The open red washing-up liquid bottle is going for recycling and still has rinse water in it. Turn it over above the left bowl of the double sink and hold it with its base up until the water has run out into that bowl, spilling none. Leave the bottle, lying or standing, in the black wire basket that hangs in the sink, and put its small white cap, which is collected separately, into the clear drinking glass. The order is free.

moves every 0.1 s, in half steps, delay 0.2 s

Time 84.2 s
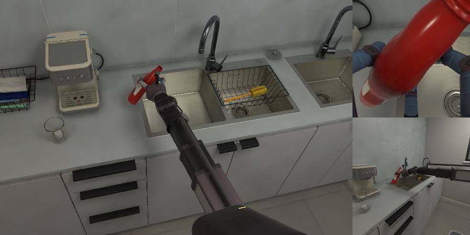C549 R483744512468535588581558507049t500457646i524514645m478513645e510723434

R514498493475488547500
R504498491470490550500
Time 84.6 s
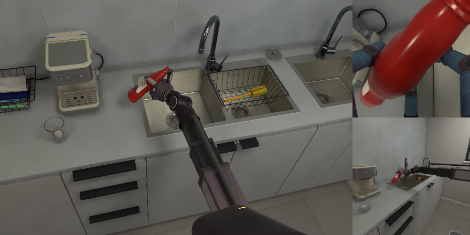C549 R486744511449535579558582501049t500457646i524514645m478513645e524723438

R483498494463508548500
R482498499463514546500
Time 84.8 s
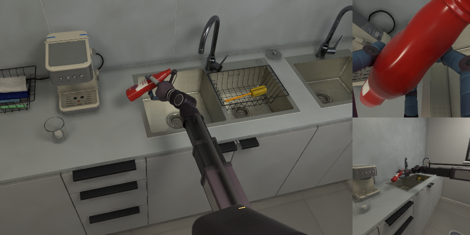C549 R485744510444534576547588495049t500457646i524514645m478513645e526723439

R484498504464518544500
R485498509464520544500
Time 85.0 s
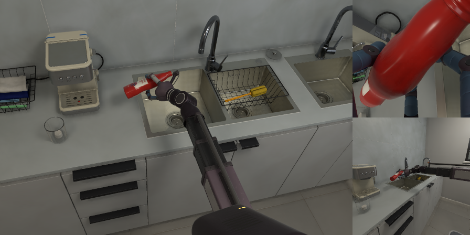C549 R483744509441534573533593483049t500457646i524514645m478513645e526723440

R491494512466520545500
R494486515469518548500t500522495i483489492m516491492
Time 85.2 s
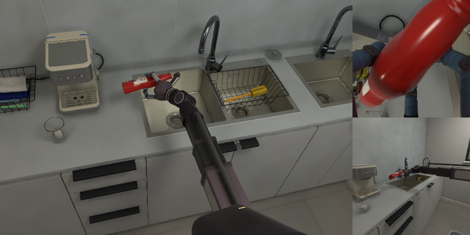C549 R482744510441534573514594468049t500457646i524514645m478513645e525723441

R502474517474518551500
R508464517478516552500
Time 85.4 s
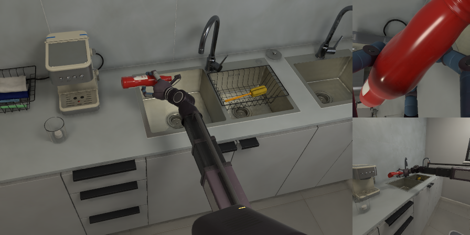C549 R481743511440533573502592460049t500457646i524514645m478513645e525723442

R516454517483514556500
R523446514487512557500
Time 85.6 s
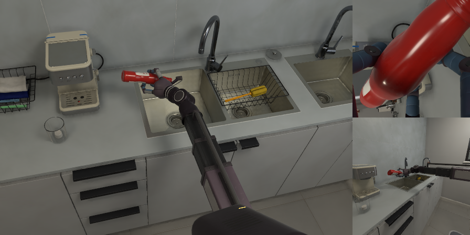C549 R481740513439528574480586452047t500459646i522517645m481515644e526723443

R528440513489510559500
R532438511491508560500
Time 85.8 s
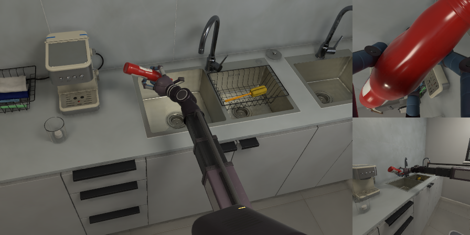C549 R483737514438522575468580450047t500459646i522517645m481515644e527723444

R539436510491504560500
R544434507493502560500
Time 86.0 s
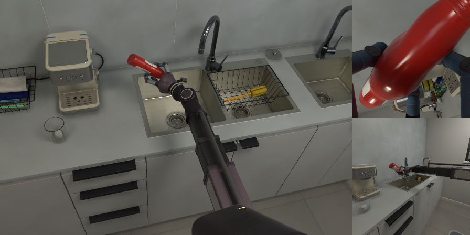C549 R485731515437513577452571448046t500459646i522517645m481515644e529723444

R547434508493500560500
R549436509491498560500
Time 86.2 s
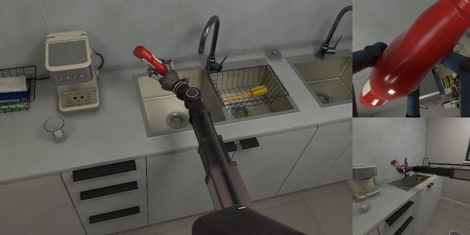C549 R490723516436501577436555447046t500459646i522517645m481515644e534723445

R551440509489494559500
R553446510487492557500
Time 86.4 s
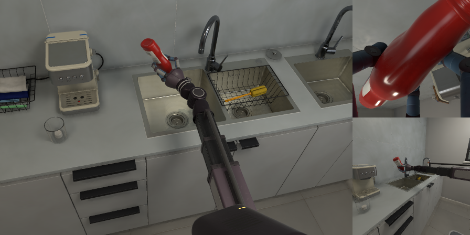C549 R493719517437493577429545446046t500459646i522517645m481515644e536723445

R553456512484492552500
R546468512484492543500
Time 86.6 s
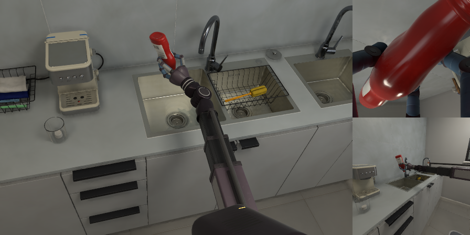C549 R498713518437484576423528443046t500459646i522517645m481515644e539723446

R534478511488492532500
R523488508491494518500
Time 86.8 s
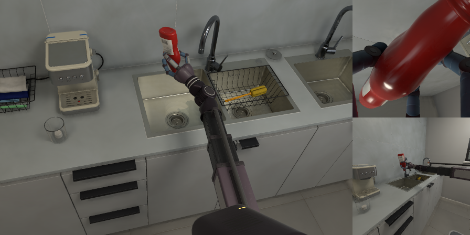C549 R503709519439478576421513440046t500459646i522517645m481515644e543723447

R511494505496498509500
hold
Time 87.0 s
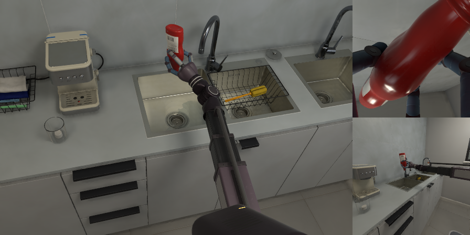C549 R506708520439475575422503437046t500459646i522517645m481515644e546723448

hold
hold
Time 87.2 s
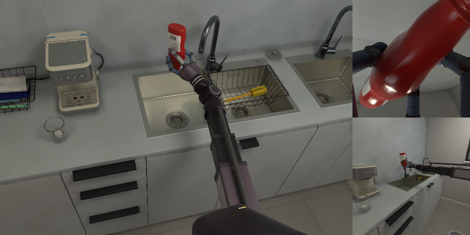C549 R507707520439474575422500437046t500459646i522517645m481515644e547723449

hold
hold
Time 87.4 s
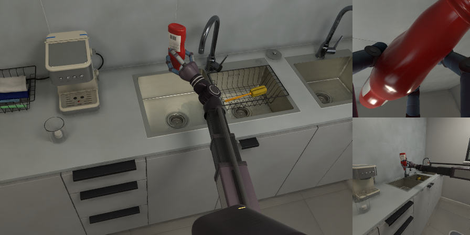C549 R507707520439474575422500437046t500459646i522517645m481515644e547723449

hold
hold
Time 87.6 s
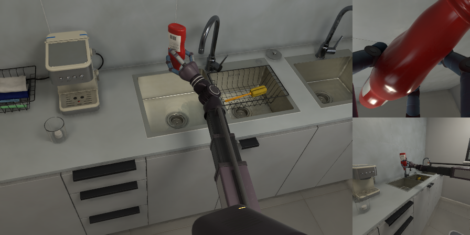C549 R507707520439474575422500437046t500459646i522517645m481515644e547723449

hold
hold
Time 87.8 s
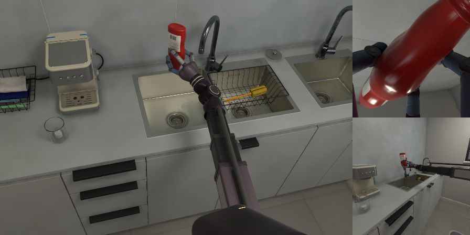C549 R507707520439474575422500437046t500459646i522517645m481515644e547723449

hold
hold
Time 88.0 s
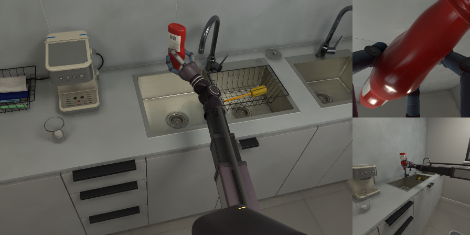C549 R507707520439474575422500437046t500459646i522517645m481515644e547723449

hold
hold
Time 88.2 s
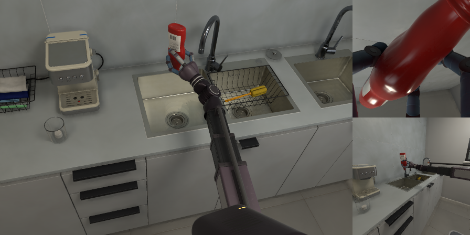C549 R507707520439474575422500437046t500459646i522517645m481515644e547723449

hold
hold
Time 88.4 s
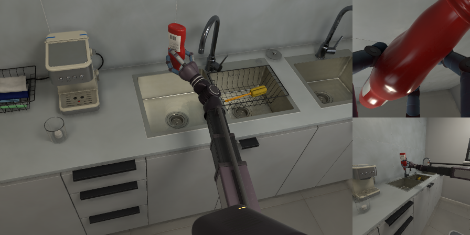C549 R507707520439474575422500437046t500459646i522517645m481515644e547723449

hold
hold
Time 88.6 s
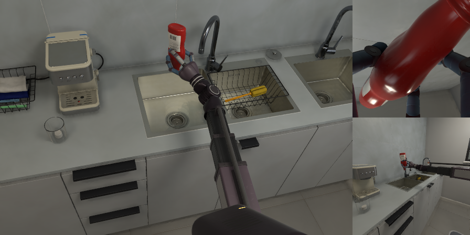C549 R507707520439474575422500437046t500459646i522517645m481515644e547723449

hold
hold
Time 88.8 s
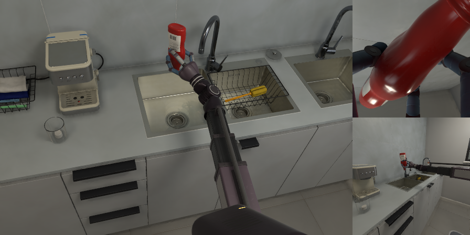C549 R507707520439474575422500437046t500459646i522517645m481515644e547723449

hold
hold
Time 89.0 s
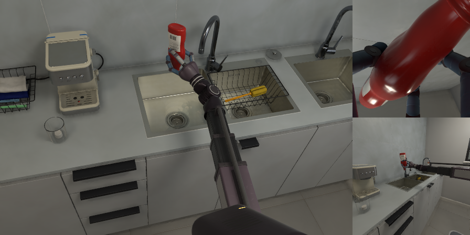C549 R507707520439474575422500437046t500459646i522517645m481515644e547723449

R500504500504502491500
R500512500510506478500
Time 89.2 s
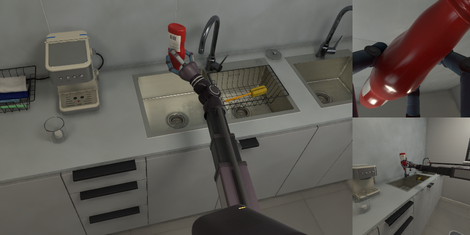C549 R507707520439474575422500437046t500459646i522517645m481515644e547723449

R502528501515510458500
R504544499519510443500
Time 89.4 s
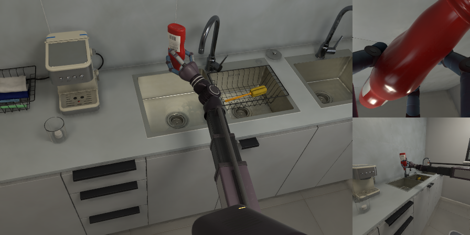C549 R507708520439475575422504438046t500459646i522517645m481515644e547723449

R511558499518508432500
R519568499515506427500
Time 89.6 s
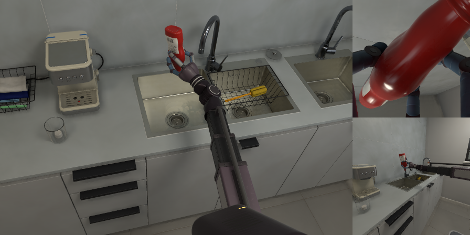C549 R507712520438482576422523442046t500459646i522517645m481515644e548723448

R532576498513502425500
R546580498511496424500
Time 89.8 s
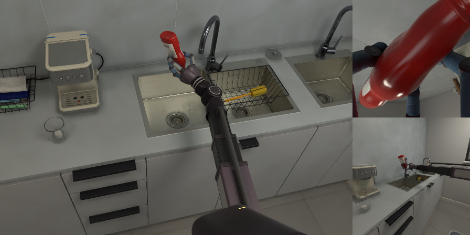C549 R508716520437489577426538444046t500459646i522517645m481515644e549723448

R563580498511490424500
R576578501513486427500
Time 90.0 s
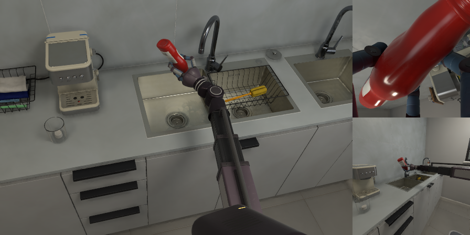C549 R512725520436504577441561447046t500459646i522517645m482515644e553723448

R592572505517484428500
R602564512520480431500
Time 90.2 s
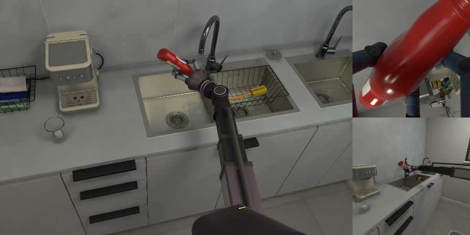C549 R517731519435513575454572448046t500459646i522517645m482515644e556723448

R609550518525476434500
R613534525533472438500
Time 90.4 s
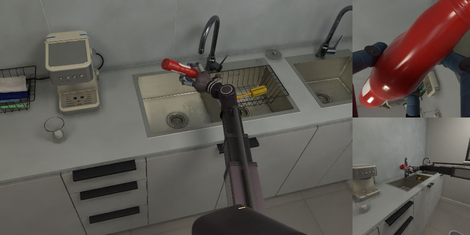C549 R525738520435524572475583450046t500459646i522517645m482515644e563723450

R616520532539470444500
R618508537545470448500
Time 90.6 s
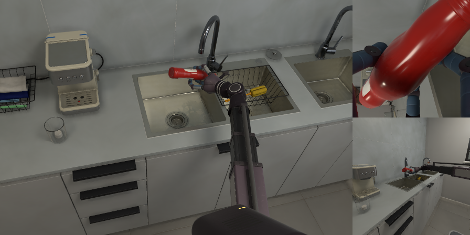C549 R535742521435531570497590457046t500459646i522517645m482515644e571723453

R617502543546468450500
R614500546548468451500
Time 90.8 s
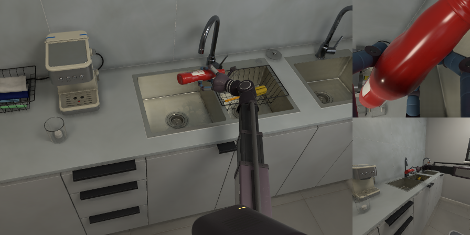C549 R546744524434534567517594469046t500459646i522517645m482515644e580723457

R611500552550468453500
R608502555550468453500
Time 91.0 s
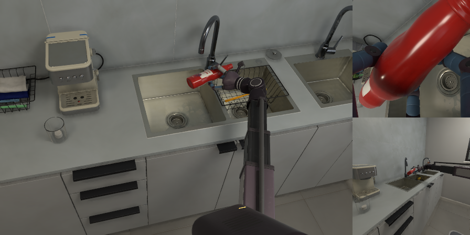C549 R560744529433535565538592491046t500459646i522517645m482515644e596723465

R602502560551468454500
R597502563551468454500
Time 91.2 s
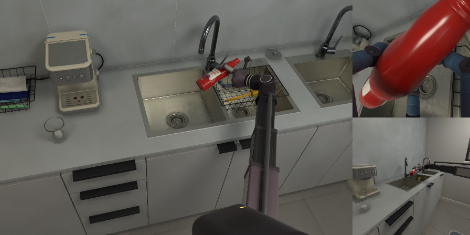C549 R567744533432534564548587505046t500459646i522517645m481515644e601723468

R591502563551470454500
R584502565551470454500
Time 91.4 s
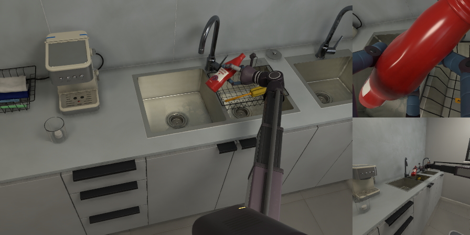C549 R577744538430535563559577524046t500459646i522517645m481515644e610723474

R576502565551468454500
R567502567551468455500
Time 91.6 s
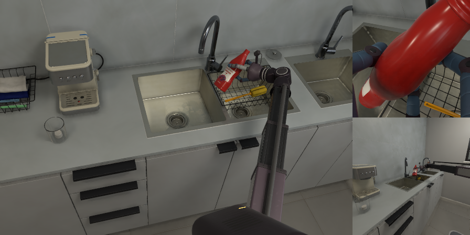C549 R585745544429535562567562541046t500459646i522517645m482515644e618723481

R559502567550468457500
R547502564548470459500
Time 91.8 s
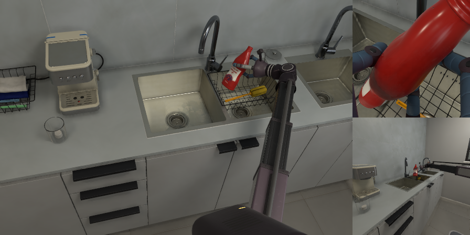C549 R594745551428536560569539561046t500459646i522517645m482515644e629723492

R534504561543474464500
R525504556535478470500
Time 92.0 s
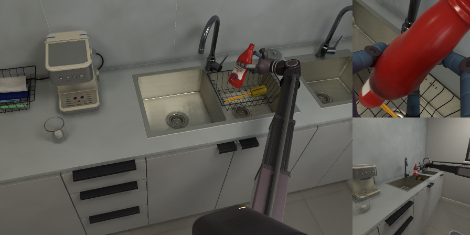C549 R597745556427536558568524570046t500459646i522517645m482515644e632723495

R516502550522486481500
R508502539511490488500
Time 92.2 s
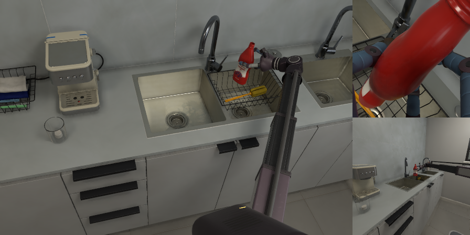C549 R600745562426536557563507577046t500459646i522517645m482515644e636723502

R502502523
R499500510
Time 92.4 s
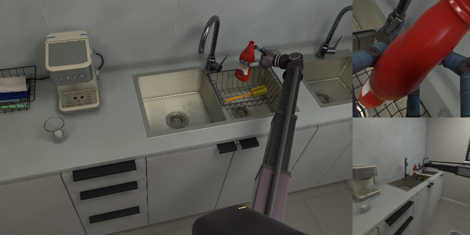C549 R602746566426537556560498580046t500459646i522517645m482515644e638723507

hold
hold
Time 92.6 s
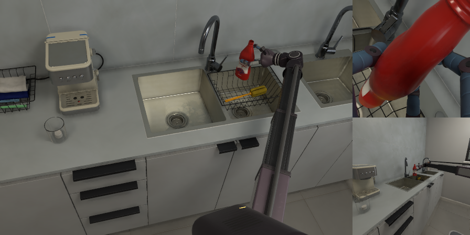C549 R602746568426537555559496581046t500459646i522517645m482515644e639723511

hold
R500502500
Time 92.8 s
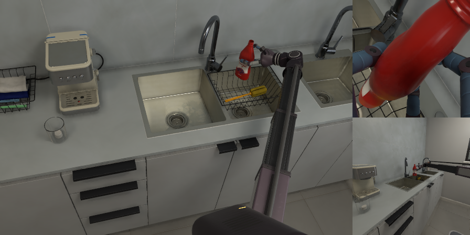C549 R602746568426537555559496581046t500459646i522517645m482515644e639723511

R500514500e500514500
R500530500e500532500
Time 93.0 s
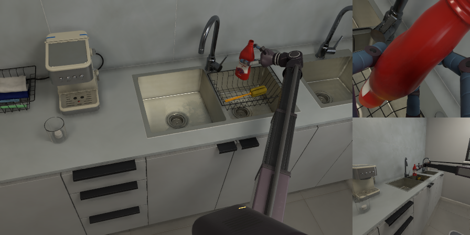C549 R602746568426537556559497581046t500459646i522517645m482515644e639723511

R500550500e499544502
R500562500e499552502
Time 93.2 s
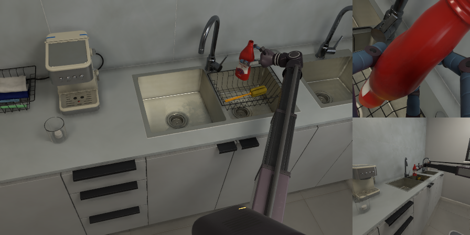C549 R602747568426538555559497581046t500459646i522517645m482515644e638723511

R500564500e498552501
R500560500e499552502
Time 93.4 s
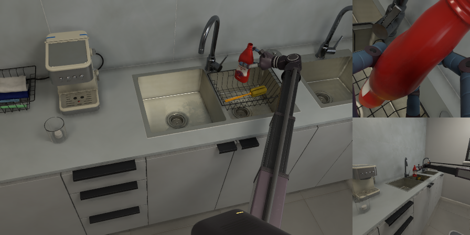C549 R602752568426538555559497581046t500459646i522517645m482515644e638727511

R500560500e499552502
R500558500e500552500
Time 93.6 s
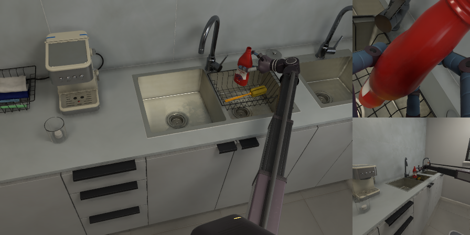C549 R602758568426539555559497581046t500459646i522517645m482515644e638732511

R500558500e500552500
R500550500e502552501
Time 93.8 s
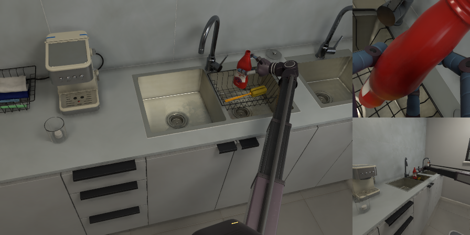C549 R602763568426539555559497581046t500459646i522517645m482515644e638737511

R500538500e502546499
hold
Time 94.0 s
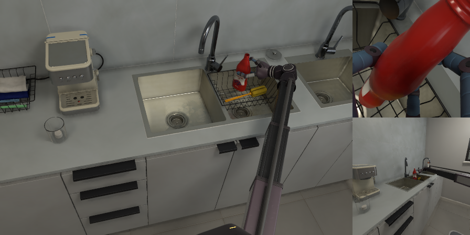C549 R602769568426539555559497581046t500459646i522517645m482515644e638745511

hold
Rt500521495i484485492m511488494
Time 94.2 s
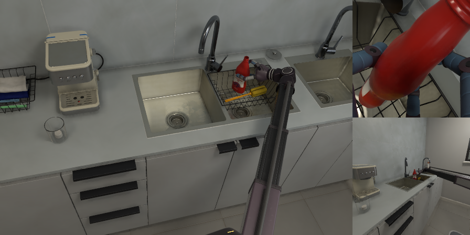C549 R602771568426538555559497581046t500459646i522517645m482515644e638747511

hold
hold
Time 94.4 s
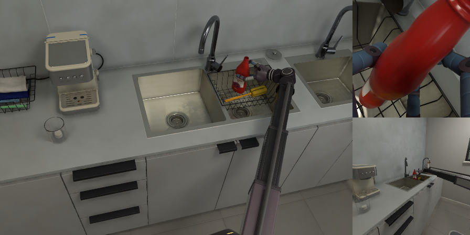C549 R602771568426537555559497581046t500459646i522517645m482515643e639748511

Rt500515497i489490495m508492496
Rt500504499i497497499m502497499
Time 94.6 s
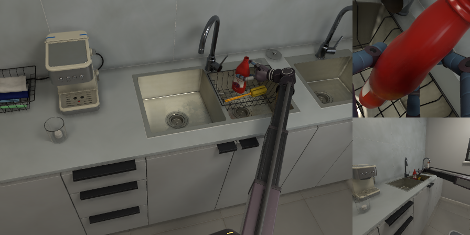C549 R602771568426537555559497581046t500459646i522517645m482515644e639748511

Rt500499500i501500500m499500500
Rt500499500i501500500m499501500
